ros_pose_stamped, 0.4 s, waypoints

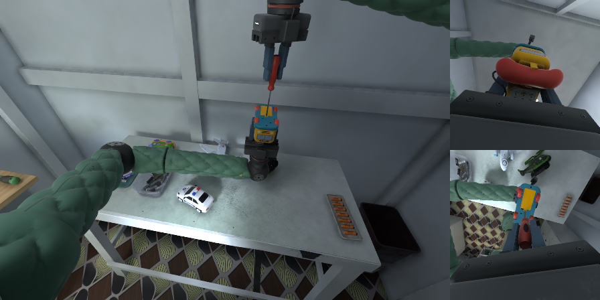R 631 -27 546, 2 0 -100, 46 -89 1, 22. L 651 -28 395, -1 0 100, -1 100 0, 57. Base. Head 9 39. Camera 149 13 689, 76 13 -64, 16 -99 0
right_pose: {position: {x: 0.6310, y: -0.0269, z: 0.5457}, orientation: {x: 0.972, y: 0.234, z: 0.009, w: 0.001}}
right_gripper: {position: 0.0216}
left_pose: {position: {x: 0.6508, y: -0.0277, z: 0.3951}, orientation: {x: 0.001, y: -0.003, z: 0.003, w: 1.000}}
left_gripper: {position: 0.0573}
base: {forward: 0.0000, left: 0.0000, turn_left: 0.000}
head: {pan: 0.164, tilt: 0.681}

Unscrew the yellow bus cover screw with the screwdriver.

right_pose: {position: {x: 0.6308, y: -0.0272, z: 0.5514}, orientation: {x: 0.982, y: 0.189, z: 0.004, w: 0.000}}
right_gripper: {position: 0.0000}
left_pose: {position: {x: 0.6509, y: -0.0276, z: 0.3977}, orientation: {x: 0.000, y: -0.001, z: 0.003, w: 1.000}}
left_gripper: {position: 0.0474}
